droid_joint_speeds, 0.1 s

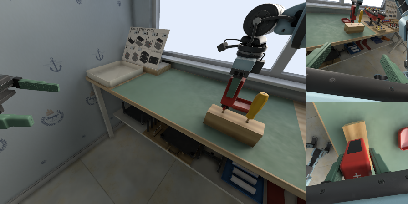R joints -2 134 39 88 -57 85 -13, 545 -382 177, 0 -1 -100, 60 -80 0, 52. L joints 86 39 -12 107 -63 83 -31, 495 168 250, 1 -96 -26, -100 -1 1, 110. Torso joints 262. Base. Camera 242 -19 398, 79 -18 -59, -22 -98 0

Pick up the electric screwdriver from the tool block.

[0.02, -0.02, -0.01, 0.04, -0.03, -0.04, 0.02, 0.53, 0.01, 0.00, -0.01, 0.00, -0.01, 0.00, 0.00, 0.00, 0.000, 0.000, 0.000, 0.00]
